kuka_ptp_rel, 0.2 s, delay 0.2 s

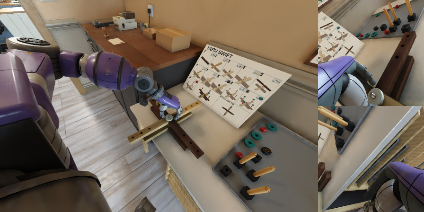R joints -33 37 -18 134 -146 5 -97, 172 -53 17, 23 96 -15, 70 -27 -66, 5, tips 15 37 124, 21 56 125, 4 56 125, -13 57 121. L joints 109 82 -97 122 80 -36 -6, 439 255 83, 0 1 -100, -71 71 0, 41, tips 15 -19 125, 24 -76 126, 7 -74 126, -10 -41 63. Torso joints 325. Base. Head 45 47. Camera 170 56 505, 48 48 -73, 71 -71 0

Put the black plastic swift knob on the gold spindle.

L: PTP_REL {A1 1.18, A2 0.67, A3 1.64, A4 0.32, A5 3.08, A6 -2.31, A7 -1.23}
L: GRIP(43.0)
L: SET_thumb({thumb_x -0.1, thumb_y -0.6, thumb_z -1.0})
